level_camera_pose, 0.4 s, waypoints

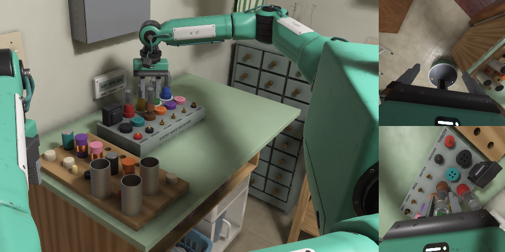R -99 531 1160, 0 100 -1, -99 0 -15, 36. L -250 407 461, 0 100 0, 14 0 99, 110. Base. Camera 1572, 3 49 87, 100 -6 0
R475633540500600499401500485036 L438602365500600500514500599110 B500500500

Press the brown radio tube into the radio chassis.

R475635540500600500401500484000
